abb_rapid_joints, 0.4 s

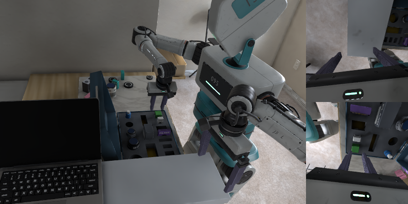R joints 97 42 -95 136 -83 100 17, 282 -196 966, -5 -24 -97, 97 -23 0, 41. L joints 128 68 -96 114 116 -111 50, 350 320 1147, 0 0 -100, 0 -100 0, 128. Torso joints 383. Base. Camera 770 664 1749, -38 -70 -61, -91 40 10
T_ROB_R: MoveAbsJ [96.6,42.2,-94.6,135.5,-82.8,100.2,16.5], vmax, fine, tool0;
T_ROB_R: g_MoveTo 41.1;
T_ROB_L: MoveAbsJ [128.4,67.7,-95.8,113.5,116.2,-110.9,50.0], vmax, fine, tool0;
T_ROB_L: g_MoveTo 128.0;
Set_torso [383.2];
Set_base [0.0,0.0,0.0];

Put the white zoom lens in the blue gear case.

T_ROB_R: MoveAbsJ [98.6,61.6,-93.1,130.7,-84.6,101.0,-3.4], vmax, fine, tool0;
T_ROB_R: g_MoveTo 74.1;
T_ROB_L: MoveAbsJ [128.4,67.8,-95.8,113.5,116.2,-111.0,49.9], vmax, fine, tool0;
Set_base [0.0,0.1,0.0];
